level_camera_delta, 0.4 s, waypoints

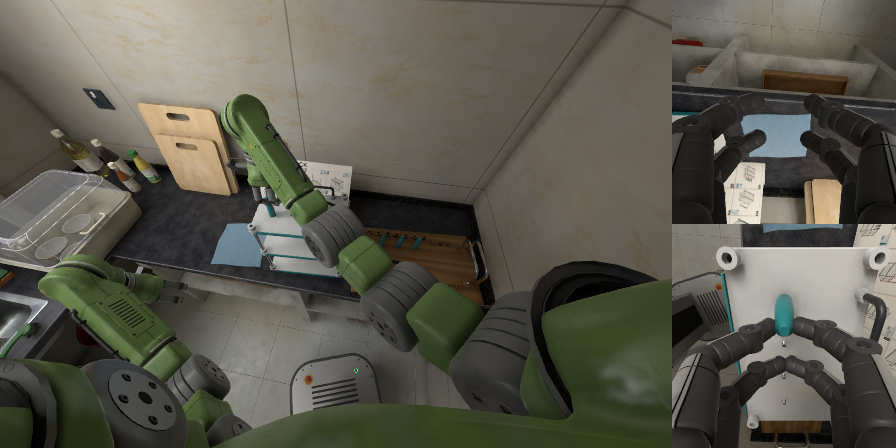R -189 506 452, 0 100 0, 8 0 100, 10, tips 18 -12 146, 18 14 146, -18 7 144, -18 -5 143. L -484 655 218, 2 97 23, -99 0 11, 32, tips 18 24 146, 18 -24 147, -18 -24 146, -18 24 146. Base. Camera 902, 0 81 58, 100 0 0

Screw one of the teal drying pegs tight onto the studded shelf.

R500500497500517500490t500513494i499480491m500489494r500510494 L500500500500500500501t500500500i500500500m500500500r500499500 B500500500
